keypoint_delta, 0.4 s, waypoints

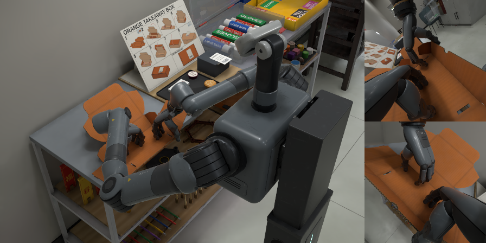R -82 1168 1288, 18 97 -18, -85 25 47, 76, tips 17 0 123, 28 92 124, 6 92 125, -17 92 121. L -218 1183 1247, -1 100 2, -63 0 -78, 51, tips 16 -13 123, 27 -80 125, 6 -80 124, -16 -80 121. Base. Camera 2002, -1 65 76, 100 2 0

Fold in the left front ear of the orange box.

R490509508497501501504498497t500501500i500500500m500500500r500500500 L499511498503500501497501494t502498500i500501500m500500500r500500500 B500500500
